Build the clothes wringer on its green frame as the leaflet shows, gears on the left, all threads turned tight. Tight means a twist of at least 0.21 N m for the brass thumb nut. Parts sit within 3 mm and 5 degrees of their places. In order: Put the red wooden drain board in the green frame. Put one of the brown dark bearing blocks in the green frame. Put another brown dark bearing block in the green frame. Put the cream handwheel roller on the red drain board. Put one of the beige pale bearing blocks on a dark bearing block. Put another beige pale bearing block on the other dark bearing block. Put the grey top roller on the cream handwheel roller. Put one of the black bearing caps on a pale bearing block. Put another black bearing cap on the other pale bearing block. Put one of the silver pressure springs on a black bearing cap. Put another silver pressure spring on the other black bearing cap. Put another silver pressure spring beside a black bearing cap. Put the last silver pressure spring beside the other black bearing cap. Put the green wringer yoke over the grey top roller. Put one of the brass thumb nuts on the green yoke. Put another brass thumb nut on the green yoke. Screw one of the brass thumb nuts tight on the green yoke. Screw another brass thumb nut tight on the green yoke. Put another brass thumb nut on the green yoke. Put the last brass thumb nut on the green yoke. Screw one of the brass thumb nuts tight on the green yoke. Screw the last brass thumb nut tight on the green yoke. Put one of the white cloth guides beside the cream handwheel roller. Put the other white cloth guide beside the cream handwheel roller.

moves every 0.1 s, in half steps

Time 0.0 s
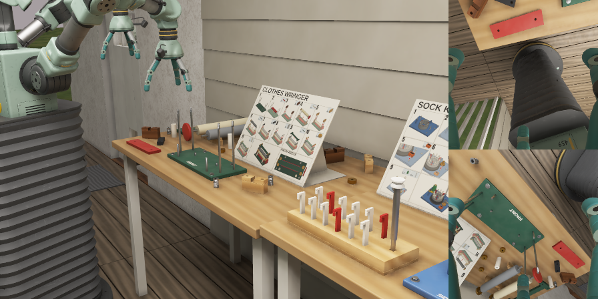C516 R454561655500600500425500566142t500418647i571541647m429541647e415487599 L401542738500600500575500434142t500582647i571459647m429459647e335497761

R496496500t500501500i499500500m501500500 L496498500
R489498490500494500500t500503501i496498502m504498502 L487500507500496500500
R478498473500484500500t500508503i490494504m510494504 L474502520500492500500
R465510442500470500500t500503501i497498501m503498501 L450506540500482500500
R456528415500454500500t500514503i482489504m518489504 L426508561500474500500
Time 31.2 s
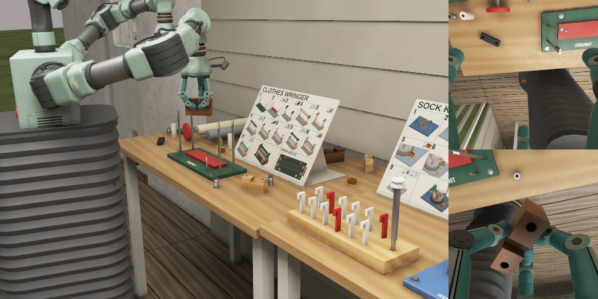C516 R478571615500600500480500402022t500475647i511512643m488512643e463525549 L444550735500600500583500444142t500582647i571459647m429459647e381508764

Ri500494498m500495499 B508491478
Rt500510496i500494498 B513484461
Rt500509496i501495499m499495499 B517477446
Ri500495499m500495499 B521471435
Rt500511496i499494499m502494499 B523467427
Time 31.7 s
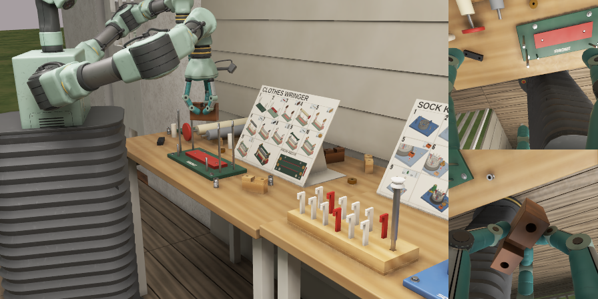C516 R483571597500600499469499405023t500474647i511512643m488512643e458526528 L463551721500600499576500435142t500582647i571459647m429459647e409508752

Rt500514495i496492497m504493497 B524465422
Rt500515494i494491496m506492496 B524465420
Rt500514495i495492497m505493497 B524466423
Rt500513495i497493497m503493497 B522469428
Rt500512495i498494498m502494498 B520472436
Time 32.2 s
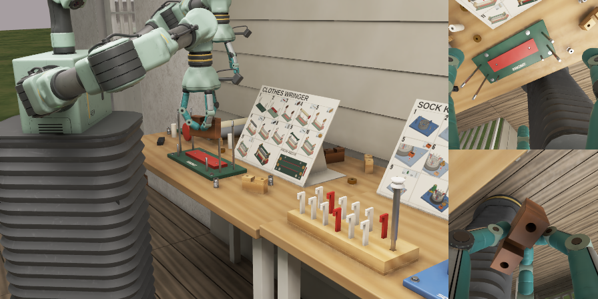C516 R484571551500600500445500416022t500475647i510511643m489511643e442525491 L497551675500600500556500417142t500582647i571459647m429459647e452508721

Rt500511496i499494499m501495499 B516477448
Ri500494499m500495499 B512483462
Rt500510496 B507491478
Ri500495499m500495499 B505497489
B509500487
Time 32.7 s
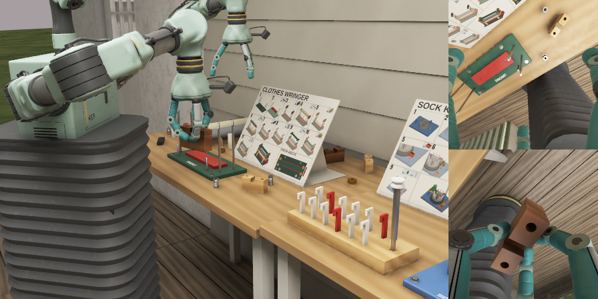C516 R479571525500600500434500425023t500474647i511512643m488512643e432525476 L510550646500600500544500410142t500582647i571459647m429459647e469508703

B518501474
B528501457
B538500444
B546499433
B551498425
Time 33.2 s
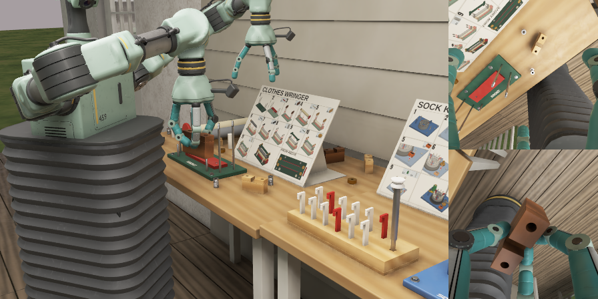C516 R481571509500600500423500436023t500474647i511512643m488512643e427525467 L530551624500600500530500405142t500582647i571459647m429459647e499508684

B552498421
B552498422
B549498425
B545498432
B538499442
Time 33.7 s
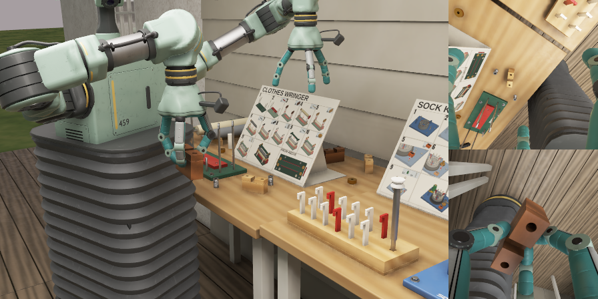C516 R477571478500600500409500458023t500474647i511512643m488512643e413525451 L554551576500600500504500400142t500582647i571459647m429459647e539508644

B530500456
B519500471
B509500487
hold
hold
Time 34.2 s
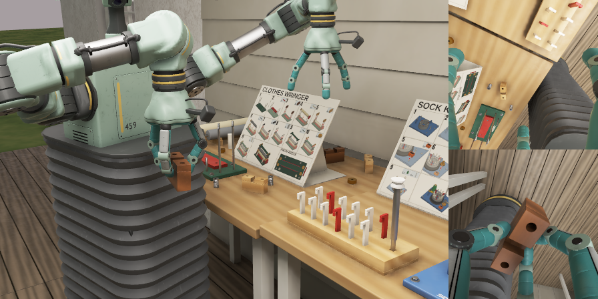C516 R473571467500600500406500467023t500474647i511512643m488512643e407525447 L559550558500600500495500400142t500582647i571459647m429459647e550508627

hold
hold
hold
hold
hold
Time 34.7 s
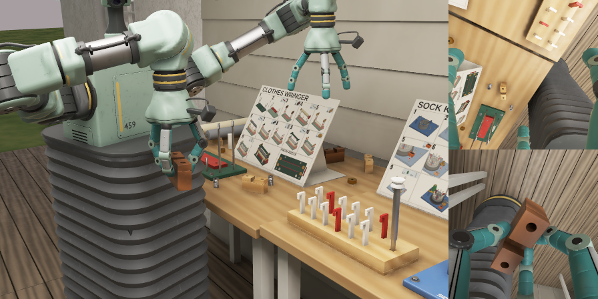C516 R474571467500600500406500467023t500474647i511512643m488512643e408525447 L559551558500600500495500400142t500582647i571459647m429459647e550508627

hold
R496496503 L512494515500486500500t500498500i499501500m501501500
L530492529500470500500t500493502i491505503m509505503
L553492550500448500500t500497500i497502500m503502500
L564492569500432500500t500496499i497502499m503502499
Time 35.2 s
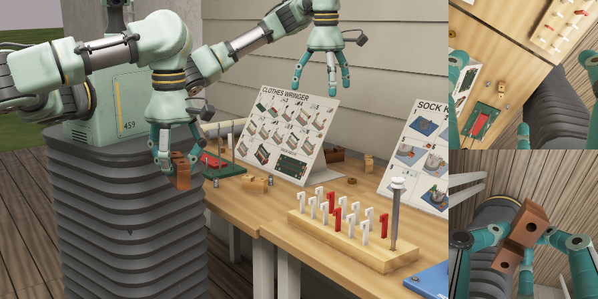C516 R473571468500600500406500467023t500474647i511512643m488512643e408525447 L562550561500600500504500400139t500578648i567462648m433461648e550509629

L571494586500418500500t500498499i499500499m501500499
L569496598500410500500t500494499i497501499m503501499
L568502609501404498500t500497500i496502500m504502500
L566508617501400498500t500493500i493504500m507504500
L564516625501394498500t500496502i493504502m507504502
